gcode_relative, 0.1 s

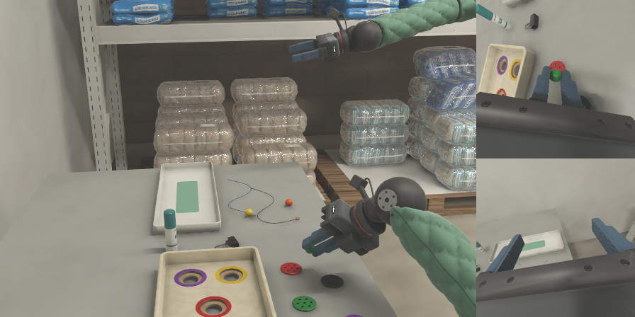R 501 -667 1183, 93 -29 -22, -27 -96 10, 110. L 676 -100 878, 51 -57 -64, -75 6 -65, 19. Camera 1042 716 1370, -24 -91 -33, -97 26 -2

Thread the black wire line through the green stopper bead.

T1 G91 G1 X4.6 Y4.4 Z0.9 A1.0 B-0.9 C1.0 S110.0
T2 G91 G1 X0.0 Y-0.1 Z0.0 A0.0 B0.0 C0.0 S0.0
